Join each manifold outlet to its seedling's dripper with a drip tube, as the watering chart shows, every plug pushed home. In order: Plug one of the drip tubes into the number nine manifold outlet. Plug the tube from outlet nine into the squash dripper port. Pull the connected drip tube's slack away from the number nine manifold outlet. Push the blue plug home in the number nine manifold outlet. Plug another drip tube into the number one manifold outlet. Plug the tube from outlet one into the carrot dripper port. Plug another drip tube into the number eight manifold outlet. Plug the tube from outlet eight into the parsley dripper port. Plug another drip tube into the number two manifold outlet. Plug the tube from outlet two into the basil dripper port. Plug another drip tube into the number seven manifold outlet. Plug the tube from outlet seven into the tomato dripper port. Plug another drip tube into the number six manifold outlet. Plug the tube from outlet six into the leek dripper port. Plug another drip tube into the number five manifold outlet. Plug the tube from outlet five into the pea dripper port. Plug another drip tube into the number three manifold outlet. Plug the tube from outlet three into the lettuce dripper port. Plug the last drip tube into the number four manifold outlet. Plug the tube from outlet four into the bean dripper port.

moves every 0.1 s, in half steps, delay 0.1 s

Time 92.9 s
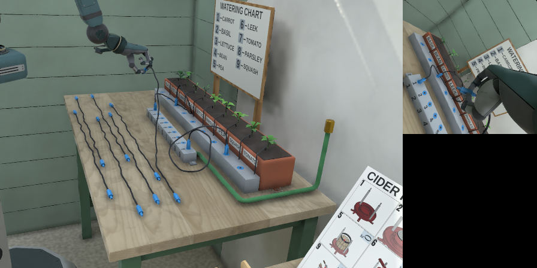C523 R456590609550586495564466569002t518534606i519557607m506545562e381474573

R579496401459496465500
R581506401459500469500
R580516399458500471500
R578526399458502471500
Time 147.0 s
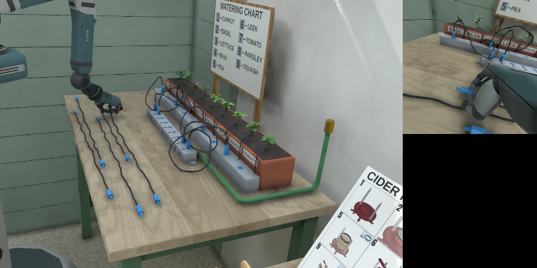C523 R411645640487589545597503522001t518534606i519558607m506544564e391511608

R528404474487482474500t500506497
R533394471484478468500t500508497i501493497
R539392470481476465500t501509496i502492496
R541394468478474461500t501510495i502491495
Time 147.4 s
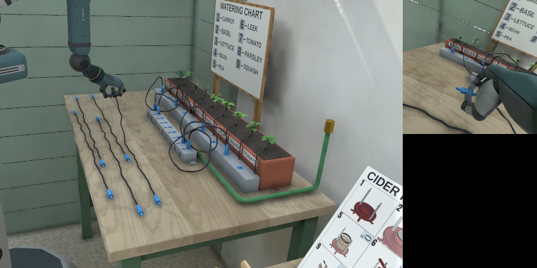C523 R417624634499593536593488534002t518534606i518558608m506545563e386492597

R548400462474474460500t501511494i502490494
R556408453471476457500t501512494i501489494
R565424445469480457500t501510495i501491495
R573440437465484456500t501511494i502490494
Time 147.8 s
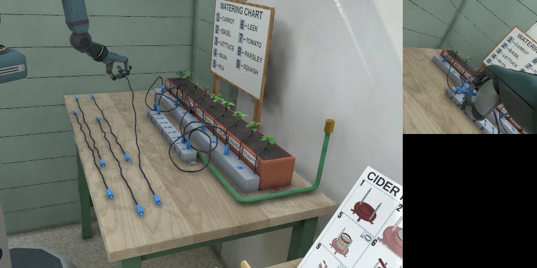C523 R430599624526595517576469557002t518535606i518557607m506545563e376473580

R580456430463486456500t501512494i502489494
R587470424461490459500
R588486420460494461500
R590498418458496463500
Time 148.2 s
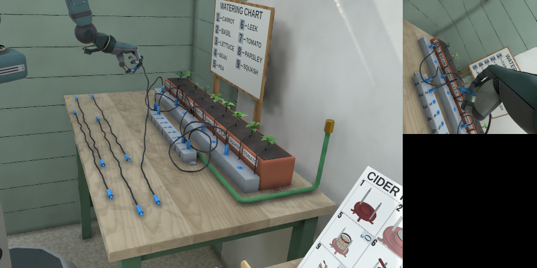C523 R446590610551586498561465571001t518535606i518557607m506545563e377471574

R592508417459498465500
R592518417459500467500
R590532418458500471500
R587546420458500473500
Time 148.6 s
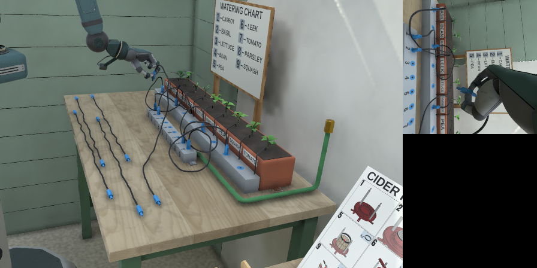C523 R466590592571566476551475582001t518535606i518557607m506545563e388477569

R576566430463502477500
R560590444472502483500
R541606461482502489500
R523612479
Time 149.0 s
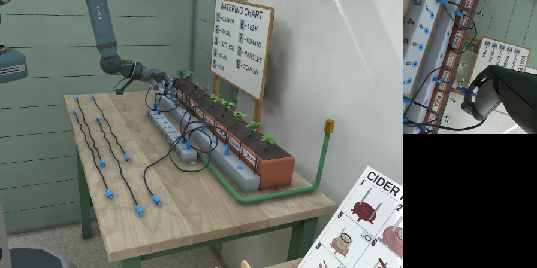C523 R482602577580545461549490587001t518535606i518557607m506545563e404494566

R510604490498502498500
R503588495
R502568498
R502550500t501510495i502491496
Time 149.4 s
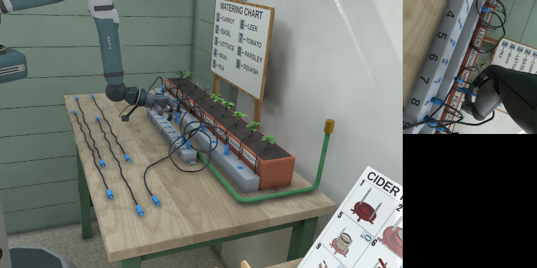C523 R486623573581542458550492586001t518535606i518557607m506545563e414514566

R506534501t500507497i501494498
R515522503t501505497i501495498
R515514505
Rt501506497i501494497
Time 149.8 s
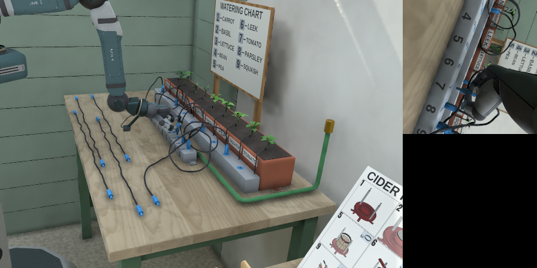C523 R489631573580542458550492586002t518534606i519558608m506545563e416522567

R502502502
hold
hold
hold
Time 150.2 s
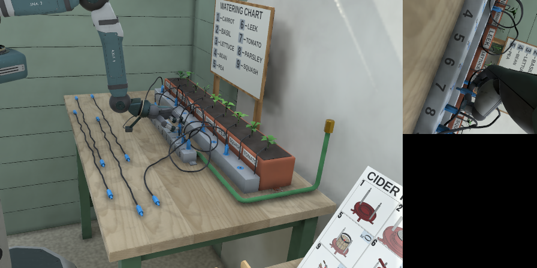C523 R489631574580542458550492586002t518534606i519558608m506545563e416522567

hold
hold
hold
hold
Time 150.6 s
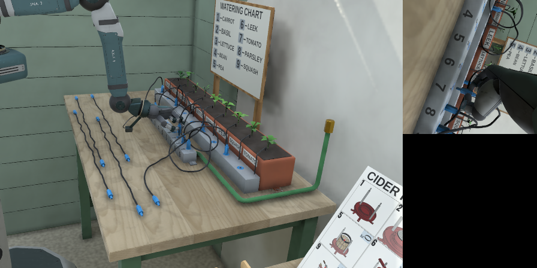C523 R489632574580542458550492586002t518534606i519558608m506545563e416522567

hold
hold
hold
hold
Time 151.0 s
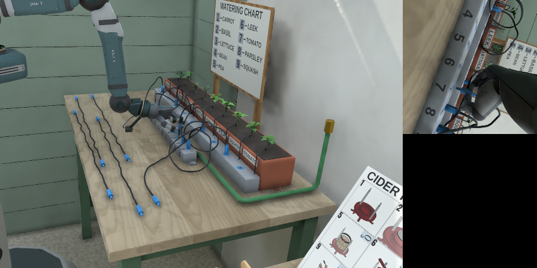C523 R489632574580542458550492586002t518534606i519558608m506545563e416522567

hold
hold
R498506502
R498510502
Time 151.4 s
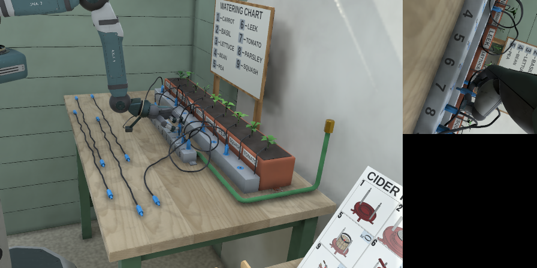C523 R489632574580542458550492586002t518534606i519558608m506545563e416522567

R498512502
R500512500
R500510500502500498500
R500508498
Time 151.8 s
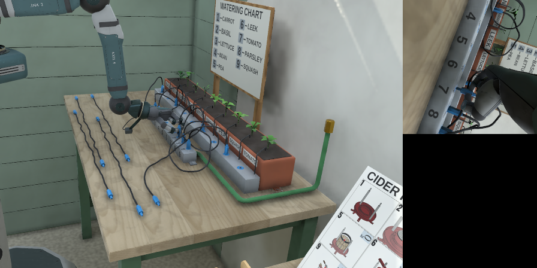C523 R489633574580542458550492586002t518534606i519558608m506545563e417524567

R500510500502500500500
R500510500502500500500t500508497i501493497
R500508500502500500500t501509496i501492496
Rt501510495i501491495
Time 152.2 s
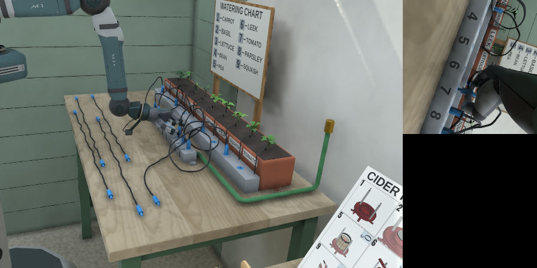C523 R489634574581541458550490586002t517534606i519558608m506545563e417526567

Rt502511495i502490495
R500506498t502512494i502489494
Rt503515492i503486492
R500506500t503521487i504481487
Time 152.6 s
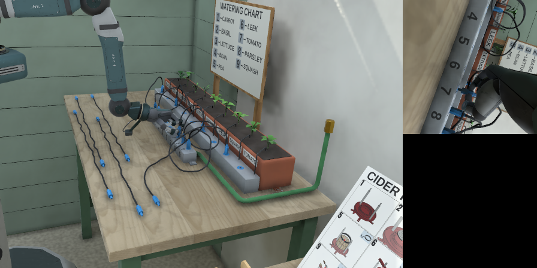C523 R489634574581542458550489586002t517534606i518557608m506545563e417526567

R500508500t504522486i505480486
R500514500
R500518498
R500520498
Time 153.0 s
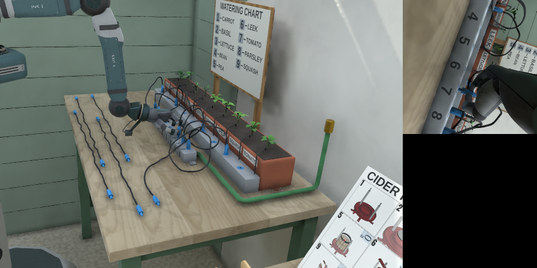C523 R489635574581542458550489586001t517535606i518557607m506545563e417527567

R499524496
R499528496
R497530496500500502500
hold
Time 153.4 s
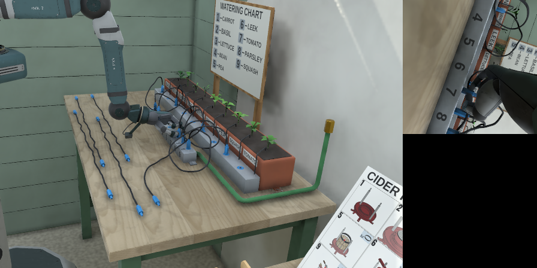C523 R489637574581541458550489586001t515535605i518557607m506545563e418529567

R497522496498500502500
hold
hold
hold
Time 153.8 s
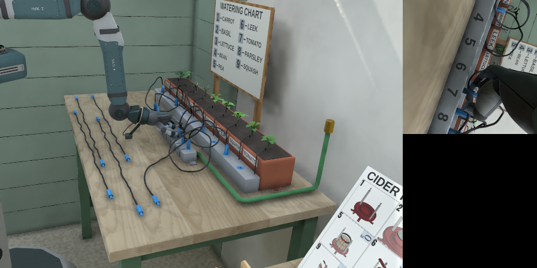C523 R489637574581541458550489586000t514536605i518558607m506545563e418529567

hold
R500512500t506518490i504482489m500500501
R500504502t504508496i502492495m500499505
R500502500t503497501i500503499m500498508
R500502500t502494501i499507501m500500507
R493488505t502493501i498508501m500500506
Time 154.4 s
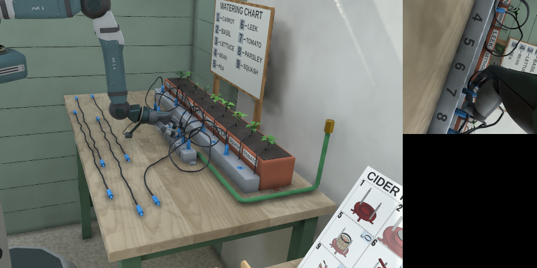C523 R489637574580542458550489586001t516535606i519558607m506544567e417528567

R483470509500498500500i498507501m500500505
R478446512500496500500t501498500i500502500m500500502
R476426513t500501500m500500502
R481402510500498500500i500498500
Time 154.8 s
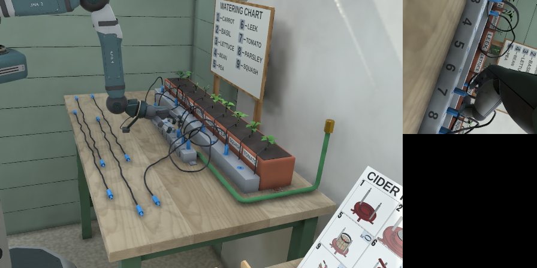C523 R486630576581542459549489587012t518528607i517566608m506543574e416521568

R487386505500498500500
R491376498
R495376487500502500500
R497394454503510506500
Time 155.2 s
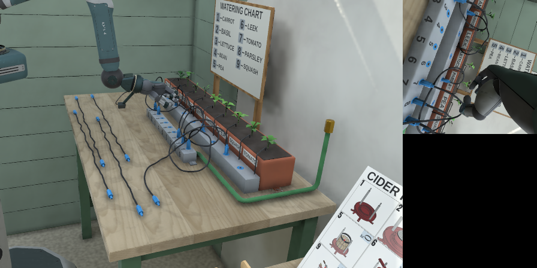C523 R482606577582542461548489587010t518529607i517565608m506543575e406498567

R497424419504518509500
R497468391506524511500
R499506376509528513500
R497528370509530515500
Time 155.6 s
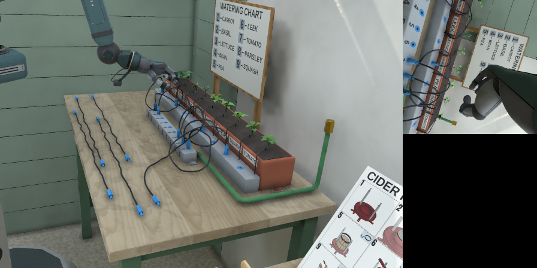C523 R481590559572549452560490579009t518530607i517565608m506543575e395482555

R497534370509530515500
R496536371511530514500
R496538371511530514500
R496542371511530514500
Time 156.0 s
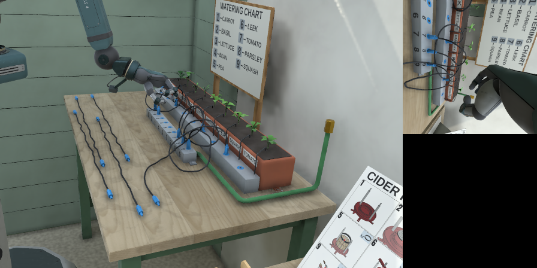C523 R479596535557559443575491565009t518530607i517565608m506543575e397483546

R496548371510530512500
R496554372510530510500
R495560379510528510500
R495574389510526508500
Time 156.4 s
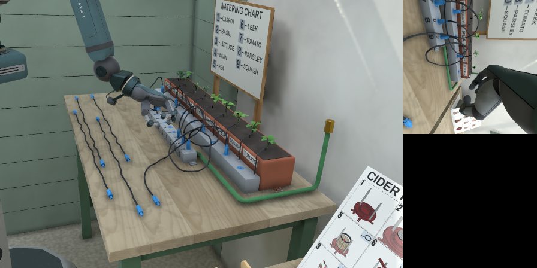C523 R478608504535569437590495544009t518530607i517565608m506543575e401492530

R495586399509522506500
R496598423505516505500
R498602447502510502500
R498594468500506500500
